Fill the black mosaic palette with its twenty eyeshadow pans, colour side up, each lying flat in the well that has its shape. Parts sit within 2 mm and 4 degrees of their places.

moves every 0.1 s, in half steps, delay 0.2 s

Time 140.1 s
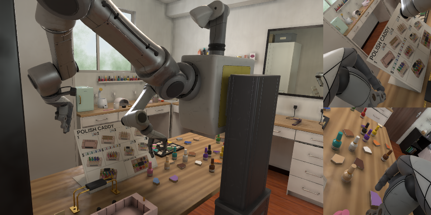C511 R499615511503600503595496531025t514522634i516579635m507547581r489544572e504521561 L412564450500600503507503400000t517459633i520446635m507453574r489456565e455464367

R502564474498522501500 Li499497500
R502546487498514501500
R503520496 Li500497500
R503504501 Li500497500
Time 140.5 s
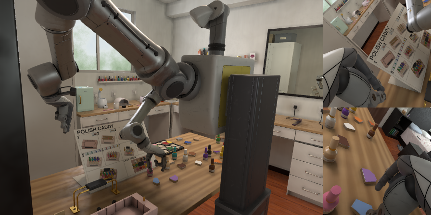C511 R499630501504600501600496508025t514522634i516579635m507547581r489544572e505536556 L412564450500600503507503400000t517459633i520446635m507453574r489456565e455464367

Li500497500
Li500497500
Li500497500
Li500497500
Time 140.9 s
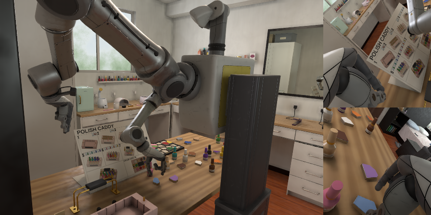C511 R499633500503600500600497505025t514522634i516579635m507547581r489544572e505538556 L412565450500600503507503400000t517459633i520446635m507453574r489456565e455464367

R500498500 Li500497500
Li500497500
Li500497500
Li500497500
Li500497500
Li500497500
R502510499501502502500e508520502 Li500497500
R502522499501504502500e513534502 Li500497500
R503530501500504500500e519546501 Li500497500
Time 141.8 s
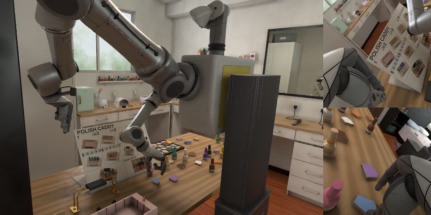C511 R498633500503600500600497505025t514522634i516579635m507547581r489544572e505538556 L412564450500600503507503400000t517459633i520446635m507453574r489456565e455464367

R503534501498504501500e521548500 Li499497500
R503530501e517540498 Li499498500
R503522501501500502500e511528494
R503512501e506518494
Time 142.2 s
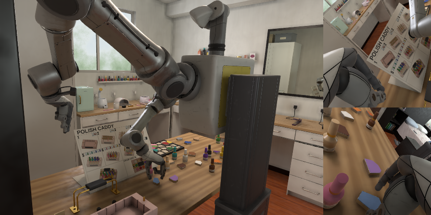C511 R498640500503600500600497502025t514522634i516579635m507547581r489544572e509547556 L412564450500600503507503400000t517459633i520446635m507453574r489456565e455464367

Li500497500
Li500497500
Ri500499500 Li500497500
Rt501504500i500495500 Li500497500
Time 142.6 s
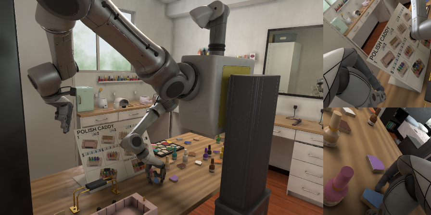C511 R498643500502600500600498502025t514522634i516579635m507547581r489544572e511551556 L412565450500600503507503400000t517459633i519446635m507453574r489456565e455464367

Li500497500
Rt501504500i500495500 Li500497500
Rt501503500i500495500 Li500497500
Rt501503500i500495500 Li500497500
Rt501503501i500495500 Li500497500
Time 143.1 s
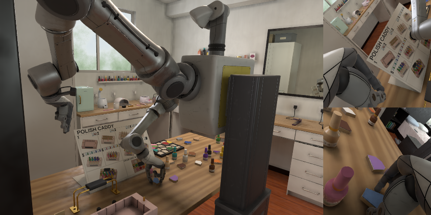C511 R498643500502600500600498502020t514525634i517575636m507547581r489544572e511551556 L412565450500600503507503400000t517459633i520446635m507453574r489456565e455464367

Rt500500501i500499500 Li500497500
Rt500503499i500495498m500500499r500500499 Li500497500
R502500499t500508497i501490497m500500497r500500497 Li500497500
Rt501512497i502487497m500500496 Li500497500
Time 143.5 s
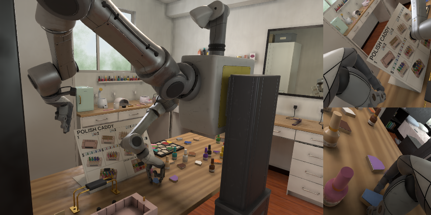C511 R498643500502600500600498502016t515527635i517572636m507547581r489544572e511551556 L412564450500600503507503400000t517459633i520446635m507453574r489456565e455464367

Rt501513497r500500497 Li500497500
Rt501513497i501488497m500500497r500500497 Li500497500
Rt501514497m500500497r500500497 Li500497500
Rt501514497m500500497r500500497 Li500497500
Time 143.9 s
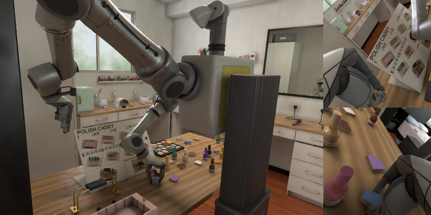C511 R498643500502600500600498502014t515528634i517569635m507547577r489544568e511551556 L412565450500600503507503400000t517459633i520446635m507453574r489456565e455464367

R503496501t501514496i502487496m500500497r500501497 Li500497500
R503478501t501514496m500500497r500501497 Li500497500
R504452503t501514496m500500497r500501497 Li500497500
R508426510t501514497m500500497r500501497 Li499498500
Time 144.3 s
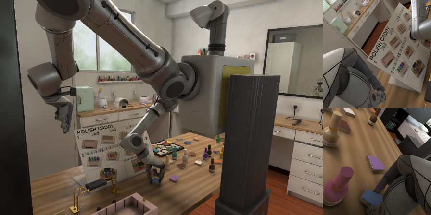C511 R498642500502600500600498502014t515528634i516569635m507547573r489544564e511551556 L412565450500600503507503400000t517459633i520446635m507453574r489456565e455464367

R513412520t501514497m500501497
R525412541t501514497r500501499
R536422562t501515496m500501498 Li500497500
R546444580t501515496m500501499 Li500497500
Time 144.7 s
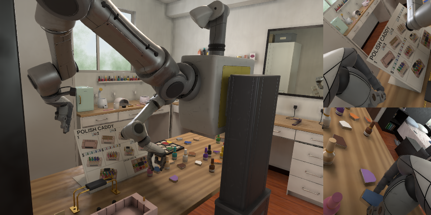C511 R500626503501600500600499502014t515528634i516569635m507548569r489546561e510542563 L412565450500600503507503400000t517459633i519446635m507453574r489456565e455464367

R553468592t501514496 Li500497500
R555486597t501514497 Li500497500
R556494599t500514497 Li500497500
R555500597t500514497 Li500497500
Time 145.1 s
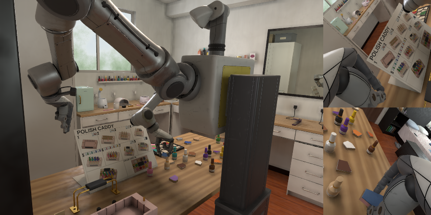C511 R510615521501600500600499502014t515528634i516569635m507549568r489546561e519531580 L412564451500600503507503400000t517459633i519446635m507453574r489456565e455464367

R555502597t500514496 Li500497500
R558500598t500514496 Li500497500
R558500598t500514496 Li500497500
R557500601t500514497 Li500497500
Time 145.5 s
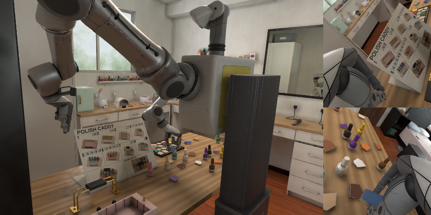C511 R522615542501600500600499502015t515528634i516569635m507549568r489546561e535525595 L412565451500600503507503400000t517459633i520446635m507453574r489456565e455464367

R553500601502502499500t500514497 Li500497500
R547500602t500514497 Li500497500
R537500605502502499500t500514496 Li500497500
R522498607502502499500t500514496e556470519 Li500497500
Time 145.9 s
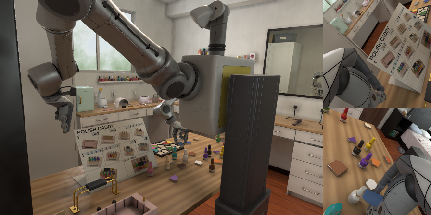C511 R535615564502600500600498502015t515528634i516569635m507549568r489546561e554519606 L412564451500600503507503400000t517459633i520446635m507453574r489456565e455465367

R507498608502502499500t500514496e541476512 Li500497500
R486500608502502499500t500514496e522482506 Li500497500
R471502605500502500500t500514497 Li500497500
R461514599t500514497 Li500498500
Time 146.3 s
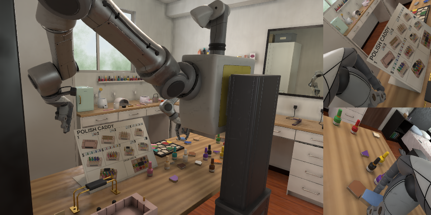C511 R539615584502600500600498500015t515528634i516569635m507549568r489546561e568513611 L412564451500600503507503400000t517459633i520446635m507453574r489456565e454464367

R457530592503502501500t500514497
R463556570t500514496
R472574549t500514496
R485576527t500514496
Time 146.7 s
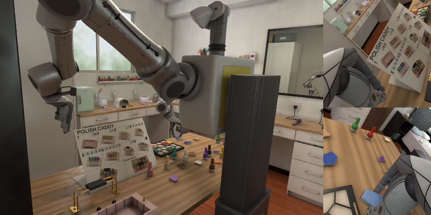C511 R531620608503600499600497498015t515528634i516569635m507549568r489546561e567515610 L412564451500600503507503400000t517459633i520446635m507453574r489456565e455465367

R493562508t500514497
R500536500t500514497
R501512497t500514497 Li499497500
R502500499501502502500t500514496 Li499497500
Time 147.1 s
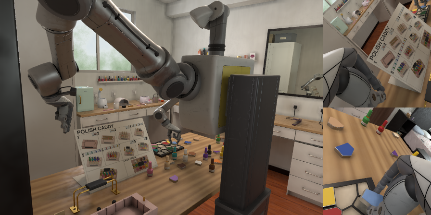C511 R528635614503600499600497498015t515528634i516569635m507549568r489546561e561527607 L412565451500600503507503400000t517459633i520446635m507453574r489456565e455464367

Rt500514496 Li500497500
R502500499t500514496 Li500497500
Rt499514496 Li500497500
Rt499514497 Li500497500
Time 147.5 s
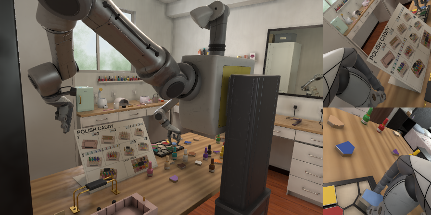C511 R528635614502600500600498497015t515528634i516569635m507549568r489546561e561528607 L412564451500600503507503400000t517459633i520446635m507453574r489456565e455465367

R502500499t499514497 Li500497500
R502504499500498500500t499514497 Li500497500
R501508497t499515496 Li500497500
R501512497t499515496 Li500497500
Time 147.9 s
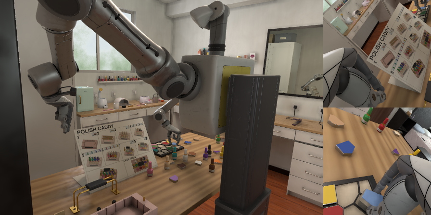C511 R527636614502600500600498498015t515528634i516569635m507549568r489546561e560528607 L412565451500600503507503400000t517459633i520446635m507453574r489456565e455465367

R500512500t499514496 Li500497500
R501512502t499514496 Li500497500
R502510499t499514496 Li500497500
R504506498t499514496 Li500497500
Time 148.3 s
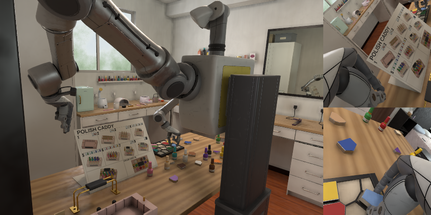C511 R527638613503600500600497498015t515528634i516569635m507549568r489546561e559530606 L412565451500600503507503400000t517459633i520446635m507453574r489456565e455465367

R503502501t499508498i501493498 Li500497500
R503500501t500501500i500499500 Li500497500
R502500499t500499500i500501500 Li500498500
hold
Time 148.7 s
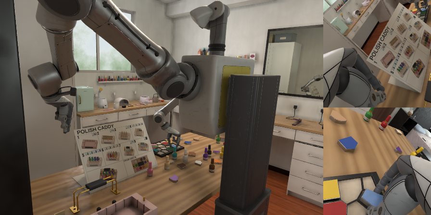C511 R527640614502600500600498498015t515528634i516570635m507549568r489546561e559532606 L412565451500600503507503400000t517459633i520446635m507453574r489456565e455465367

Rt500499500i500501500
Rt500499500 Li499497500
Rt499496500i500503500 Li499497500
Rt499497500 Li500497500
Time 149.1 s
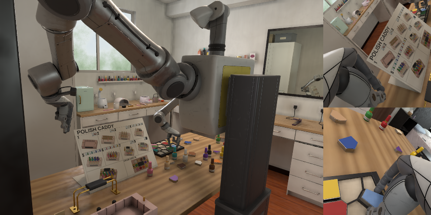C511 R527640614502600500600498498018t515526634i516572636m507549568r489546561e559532606 L412565451500600503507503400000t517459633i520446635m507453574r489456565e455465367

Rt500499500i500503500m500499502r500499502 Li500497500
Ri500503500m500499506r500498505 Li500497500
Rm500499506r500498507 Li500497500
Rm500500507r500499506 Li500497500
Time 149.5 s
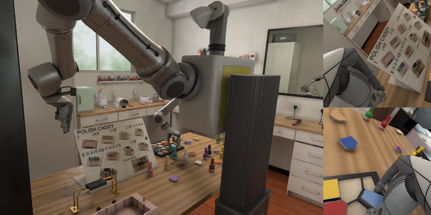C511 R527640613502600500600498498022t514524634i516575636m507548569r489545562e559532606 L412565451500600503507503400000t517459633i520446635m507453574r489456565e455465367

Rm500500506r500499505 Li500497500
Rm500500502 Li500497500
Rm500500502r500500502 Li500497500
R503492501m500500502 Li500497500
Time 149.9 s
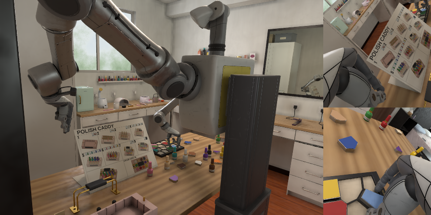C511 R527640613502600500600498498022t514524634i516577636m507547577r489543570e559532606 L412565451500600503507503400000t517459633i520446635m507453574r489456565e455465367

R503478501500506500500 Li500497500
R505466502500518500500m499500502 Li500498500
R510466506500532500500
R515472515500548500500t500497501i500503500m500500501
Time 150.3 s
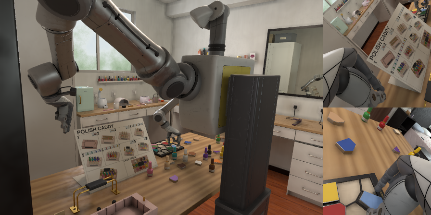C511 R527637614502600500600498494022t514524634i516577636m507547579r489544571e560530606 L412565451500600503507503400000t517459633i520446635m507453574r489456565e455465367

R520478521500560500500t499494500i500507500
R524482523500566500500t499491500i500510500
R524488523498568501500t499490500i500510500
R523490522499568503500
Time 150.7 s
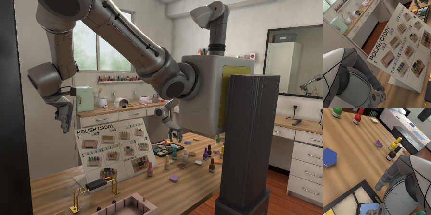C511 R530631617503600500590497457028t514520634i516582636m507547580r489544571e566529608 L412565451500600503507503400000t517459633i520446635m507453574r489456565e455465367

R522494520501568502500 Li500497500
R520494521500568500500 Li500497500
R520496521498568501500 Li500497500
R521498518499568503500 Li499497500
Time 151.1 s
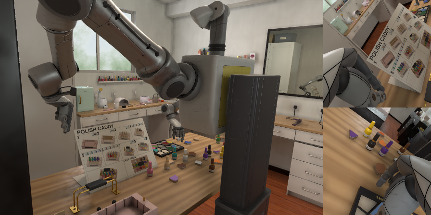C511 R535630622502600499557498418040t512512634i516590636m507547580r489544571e576532609 L412564451500600503507503400000t517459633i520446635m507453574r489456565e455465367

R521498518501568502500e552504503 Li499497500
R519498519501568502500 Li500497500
R520498516501568502500 Li500497500
R520500516501568502500 Li500497500
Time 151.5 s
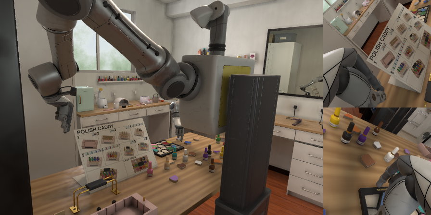C511 R538629626501600498509498400041t512512634i516590636m507547580r489544571e587534610 L412564451500600503507503400000t517459633i519446635m507453574r489456565e455464367

R519500517501566502500 Li500497500
R520500516499568503500 Li500497500
R520498516499568503500 Li500497500
R520500516501568502500 Li500497500
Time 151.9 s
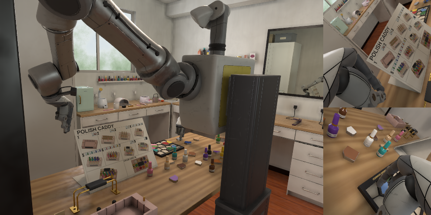C511 R542629630500600498458498409041t512512634i516590636m507547580r489544571e601534609 L412564451500600503507503400000t517459633i520446635m507453574r489456565e455464367

R519500515501568502500 Li500497500
R520500516501568502500 Li500497500
R519500519501568502500 Li500498500
R521502518501568502500
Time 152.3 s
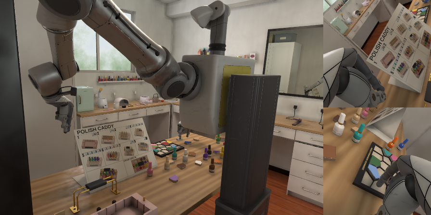C511 R547629634499600498419498442041t512512634i516590636m507547580r489544571e616532606 L412564451500600503507503400000t517459633i520446635m507453574r489456565e454464367

R522502520503568501500
R522504520503566501500
R523506522503564501500
R522512520503558501500 Li500497500
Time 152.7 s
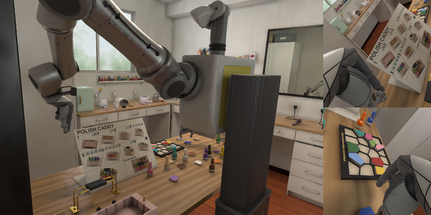C511 R551630638499600498401498484041t512512634i516590636m507547580r489544571e629529603 L412564451500600503507503400000t517459633i520446635m507453574r489456565e454465367

R519516515503546501500 Li500497500
R512514509503530501500 Li500497500
Li500497500
Li499497500
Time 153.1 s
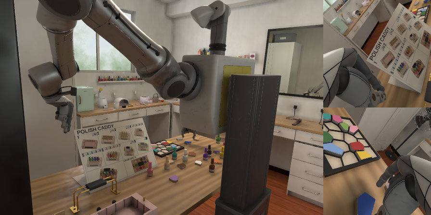C511 R556632643498600500404498529041t512512634i516590636m507547580r489544571e635528600 L412564451500600503507503400000t517459633i520446635m507453574r489456565e454465367

R501498497501500502500 Li499497500
R501498497 Li500497500
Li500497500
R501504497 Li500497500
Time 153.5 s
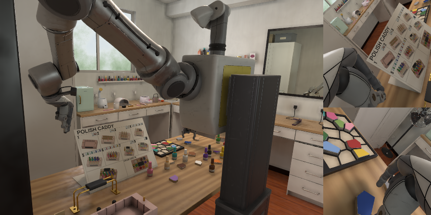C511 R556633644497600500405497532041t512512634i516590636m507547580r489544571e636529599 L412564451500600503507503400000t517459633i519446635m507453574r489456565e454465367

R499516498 Li500497500
R498526496502500499500 Li500497500
R498532496 Li500497500
R498532496 Li500498500
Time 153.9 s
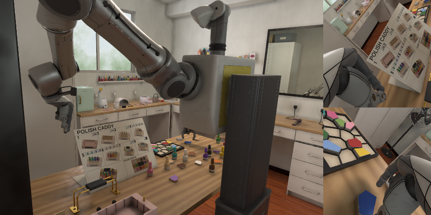C511 R556636644497600500405497532041t512512634i516590636m507547580r489544571e636530599 L412564451500600503507503400000t517459633i520446635m507453574r489456565e454465367

R502526499
R501518497
R502508499 Li500497500
Li500497500
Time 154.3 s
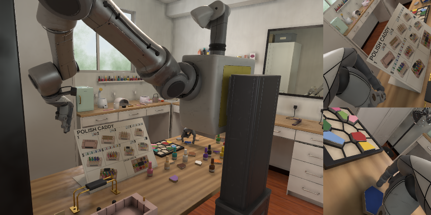C511 R555642643498600501405498532041t512512634i516590636m507547580r489544571e634537598 L412564451500600503507503400000t517459633i520446635m507453574r489456565e454465367

Li500497500
Rt501504500i500497500 Li500497500
Rt501506500i500495500 Li500497500
Rt501505500 Li500497500
Ri500495500 Li500497500
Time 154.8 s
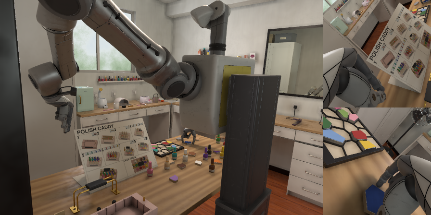C511 R555643643498600501405498532039t512513634i516588636m507547580r489544571e634538598 L412564451500600503507503400000t517459633i520446635m507453574r489456565e454465367

Ri500495500 Li499497500
Ri500494500 Li499497500
Rt501502500i500494500 Li500497500
Ri500497499 Li500498500
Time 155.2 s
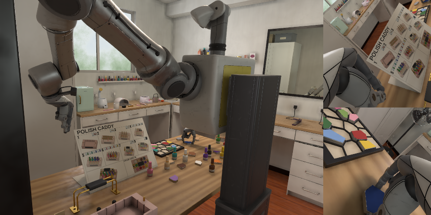C511 R555643643498600501405498532033t513516634i516582636m507547580r489544571e634538598 L412564451500600503507503400000t517459633i520446635m507453574r489456565e454465367

Rt501508499i501492498m500500497r500500498
Rt501514498i502487497r500500497
Rt501515498i501487498m500500496r500500497 Li500497500
Rt501516498i501486498m500500497r500500497 Li500497500
Rt501515498m500500497r500500497 Li500497500
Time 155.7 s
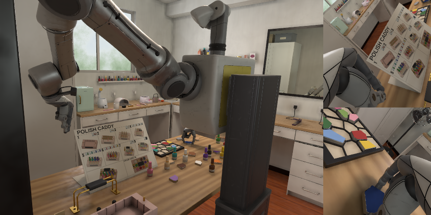C511 R555643643498600501405498532031t513516634i517580635m507547578r489544569e634538598 L412564451500600503507503400000t517459633i520446635m507453574r489456565e454465367

Rt501515498m500500497r500500497 Li500497500
Rt501515498m500500497r500501497 Li500497500
Rt501515498m500500497r500501497 Li500497500
Rt501515498m500500497r500501497 Li500497500
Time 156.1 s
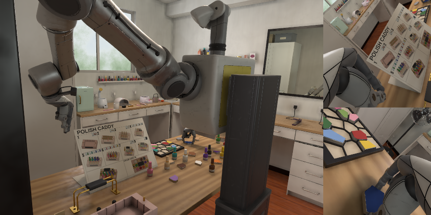C511 R555643643498600501405498532031t513517634i516580635m507547574r489544565e634538598 L412564451500600503507503400000t517459633i520446635m507453574r489456565e454465367

R499498498t501515498m500500497 Li500497500
Rt501515498m500500497r500501498 Li500497500
Rt501515498m500501498 Li500497500
Rt501515498r500502499 Li500497500
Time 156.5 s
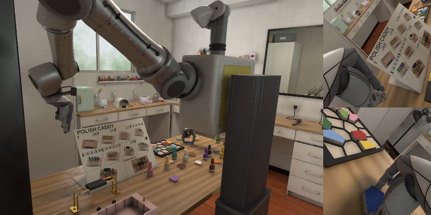C511 R555643643498600501405498532031t513517634i516580635m507547570r489545562e634538598 L412564451500600503507503400000t517459633i520446635m507453574r489456565e454465367

Rt501515498m500501499 Li500497500
R501496497t501515498 Li500497500
R499480498500498500500t501515498 Li499497500
R499460498500494500500t501515498 Li499498500
R492440498500486500500t501515498
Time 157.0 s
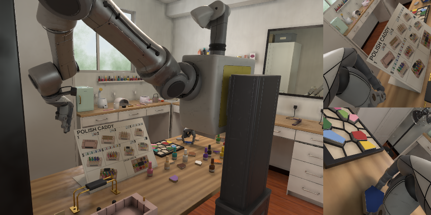C511 R555643643498600501405498532031t513517634i516580635m507549568r489547560e634538598 L412564451500600503507503400000t517459633i520446635m507453574r489456565e454465367

R480430497500478500500t501515498
R461432496500468500500t501515498 Li500497500
R439440492498458501500t501515498 Li500497500
R424456491498452501500t501515498 Li500497500
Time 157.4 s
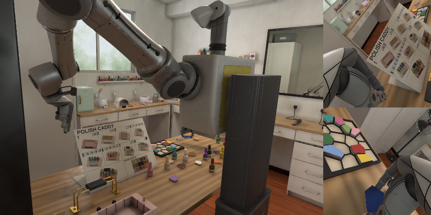C511 R552630643498600501402497519031t513517634i516580635m507549568r489547560e633528600 L412564451500600503507503400000t517459633i519446635m507453574r489456565e454465367

R418472492499450498500t501515498 Li500497500
R413486491499448498500t501515498 Li500497500
R411496492500448500500t501515498 Li500497500
R412508489500450500500t501515498 Li500497500
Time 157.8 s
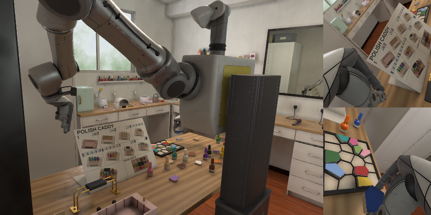C511 R535622642498600500401498483031t513517634i516580635m507549568r489547560e621525606 L412564451500600503507503400000t517459633i520446635m507453574r489456565e454465367

R415516490500452500500t501515498 Li500497500
R424530491500460500500t501515498 Li500497500
R441546491500466500500t500515498 Li500497500
R465550494502476499500t500515498 Li500497500
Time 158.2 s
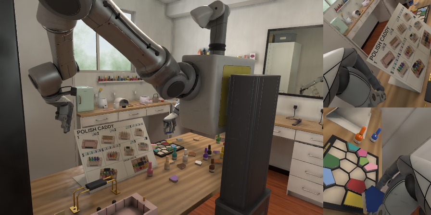C511 R516625641497600498414497449031t513517634i516580635m507549568r489547560e598533610 L412564451500600503507503400000t517459633i520446635m507453574r489456565e454464367

R484544495502484499500t500515498 Li500497500
R496526497t500515498 Li500497500
Rt500515498 Li500497500
R503498501502500499500t500515498 Li500497500
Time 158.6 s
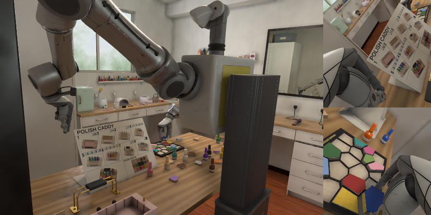C511 R508635640498600498424497435031t513517634i516580635m507549568r489547560e579546606 L412565451500600503507503400000t517459633i520446635m507453574r489456565e455464367

Rt500515498 Li500497500
Rt500515498 Li500497500
Rt500515498 Li500498500
R501502497t500515498
R501506497t500515498
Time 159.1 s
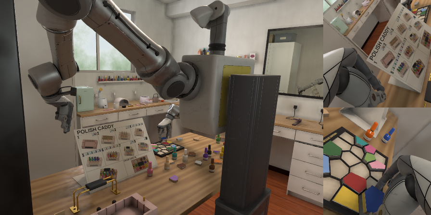C511 R508636640499600498424498435031t513517634i516580635m507549568r489547560e577547605 L412564451500600503507503400000t517459633i520446635m507453574r489456565e455464367

R503510496501502502500t500515498
R504510498t500515498
R502510499t500515498
R502510499t500515498
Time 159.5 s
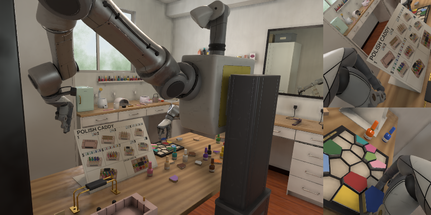C511 R508637640498600499424498435031t513517634i516580635m507549568r489547560e577548604 L412564451500600503507503400000t517459633i520446635m507453574r489456565e455464367

R502508499502500499500t500515498
R502504499t500512498i501489498
R503504496t500505500i500496500 Li499497500
Rt500499500i500501500
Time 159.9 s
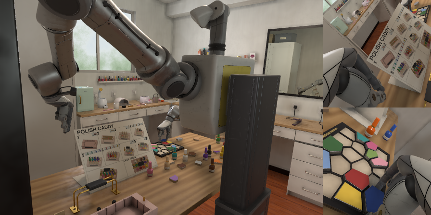C511 R508639640498600499424498435031t513517634i516580635m507549568r489547560e575550603 L412564451500600503507503400000t517459633i520446635m507453574r489456565e455464367

Li500497500
Rt500499500 Li500497500
Rt500498500i500501500 Li500497500
Rt499496500i500502500 Li500497500
